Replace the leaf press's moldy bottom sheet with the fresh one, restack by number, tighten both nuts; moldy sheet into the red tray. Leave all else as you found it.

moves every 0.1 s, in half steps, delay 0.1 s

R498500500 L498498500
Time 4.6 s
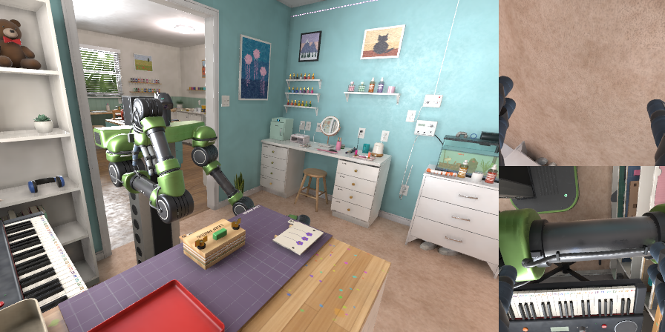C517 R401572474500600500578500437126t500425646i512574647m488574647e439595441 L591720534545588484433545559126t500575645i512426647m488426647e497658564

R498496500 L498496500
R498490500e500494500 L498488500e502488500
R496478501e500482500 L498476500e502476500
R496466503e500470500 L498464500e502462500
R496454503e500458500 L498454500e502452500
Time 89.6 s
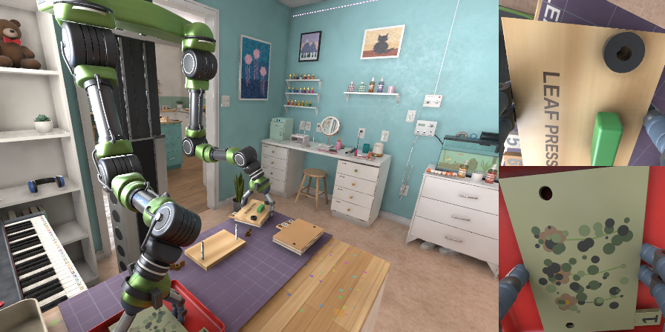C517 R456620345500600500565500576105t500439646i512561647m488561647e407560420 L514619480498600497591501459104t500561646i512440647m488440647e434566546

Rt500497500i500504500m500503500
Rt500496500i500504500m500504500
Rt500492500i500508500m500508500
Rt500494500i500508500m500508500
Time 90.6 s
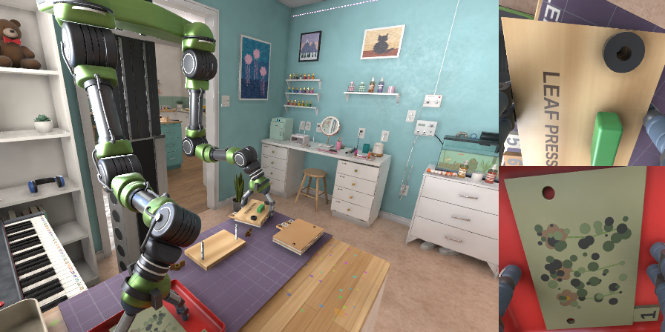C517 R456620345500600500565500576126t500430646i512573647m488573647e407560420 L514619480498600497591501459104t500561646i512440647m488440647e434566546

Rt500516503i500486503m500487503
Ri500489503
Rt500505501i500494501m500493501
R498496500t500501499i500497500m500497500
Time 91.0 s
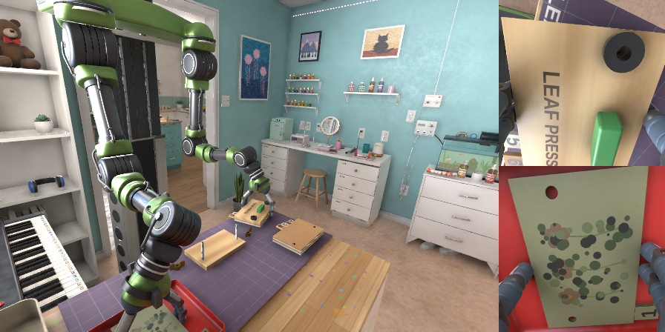C517 R456620345500600500565500576106t500442648i512565649m488564649e407560420 L514619480498600497591501459104t500561646i512440647m488440647e434566546

R498488500500500500500t500497499i500500499m500500499
R498472500i500501499m500501499
R498456502t500495498i500503498m500503498
R503446508500498500500t500490498i500505498m500506498
R513444516500494500500m500505499
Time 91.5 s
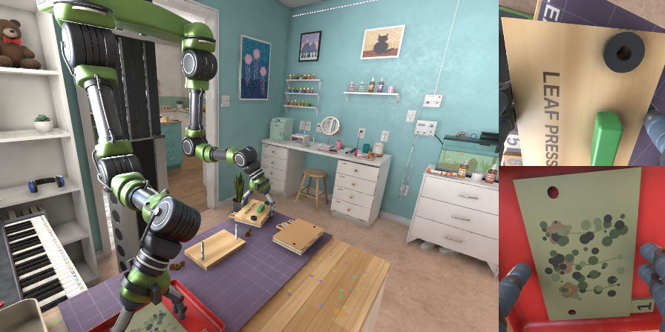C517 R456616345500600500565500576109t500439647i512565648m488565648e407560420 L514619480498600497591501459104t500561646i512440647m488440647e434566546

R532454534500484500500
R552468551500474500500
R571484568500464500500i500501500
R583492580500456500500
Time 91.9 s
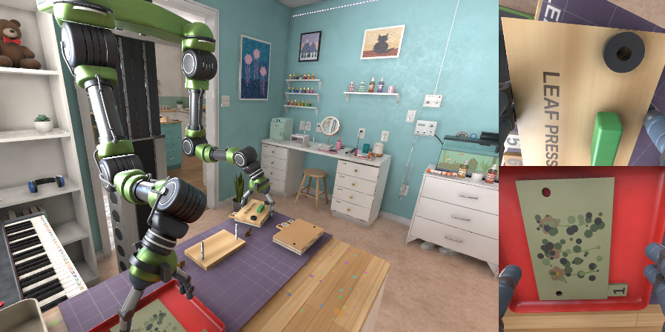C517 R461608349500600500559500581122t500430645i512569646m488570647e408561422 L514619480498600497591501459104t500561646i512440647m488440647e434566546

R588496585500454500500
R591498589500452500500
R591498589502452500500
R591500589502452498500
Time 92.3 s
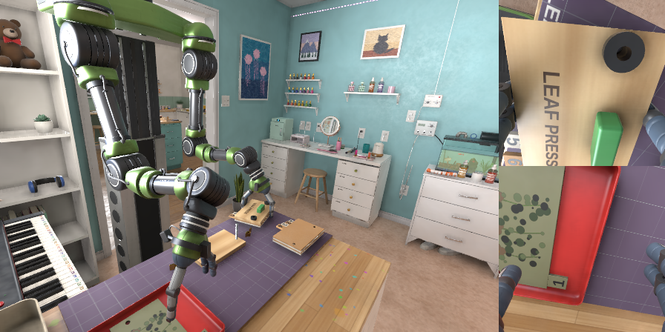C517 R475607364499600499536501593123t500430645i512570646m488570647e410561428 L514619480498600497591501459104t500561646i512440647m488440647e434566546

R591498589502454498500
R590498587500454498500
R591498589500454500500
R591498589500452500500
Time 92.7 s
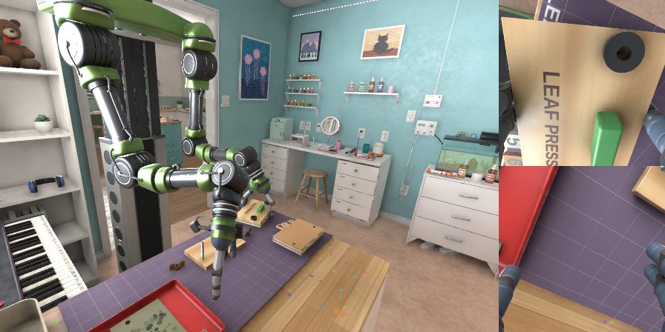C517 R491607379500600500508500600123t500430645i512570646m488570647e414561432 L514619480498600497591501459104t500561646i512440647m488440647e434566546

R591498589502452498500
R590498587502452498500
R590498587502454498500
R590498587500454500500
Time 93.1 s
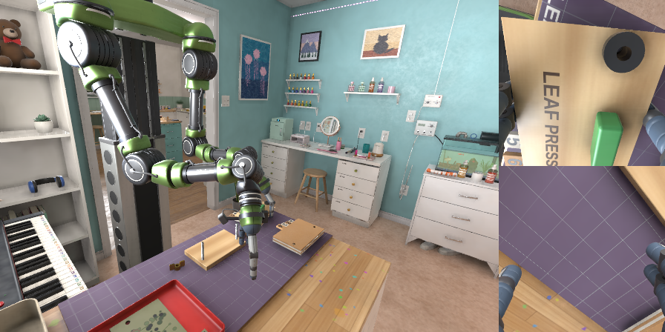C517 R507608395500600500479500598123t500430645i512570646m488570647e420559435 L514619480498600497591501459104t500561646i512440647m488440647e434566546

R590498587500454500500
R591498589500452498500
R590498587502452498500
R588498587502454498500
